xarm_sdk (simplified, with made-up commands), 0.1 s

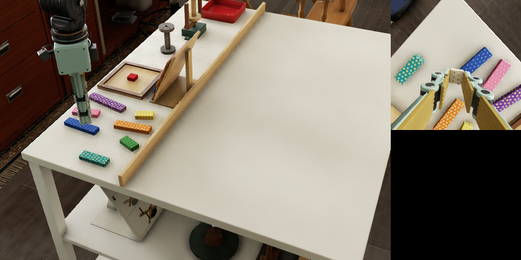R 752 -68 880, -2 0 -100, 86 51 -1, 26. Base. Camera -192 -751 1716, 73 27 -63, 33 -94 -2
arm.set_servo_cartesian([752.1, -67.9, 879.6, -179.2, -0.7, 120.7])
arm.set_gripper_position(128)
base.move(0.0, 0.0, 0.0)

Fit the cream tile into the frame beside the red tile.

arm.set_servo_cartesian([804.9, -72.7, 880.1, -180.2, 0.1, 114.2])
arm.set_gripper_position(101)
base.move(0.0, -0.1, 0.0)
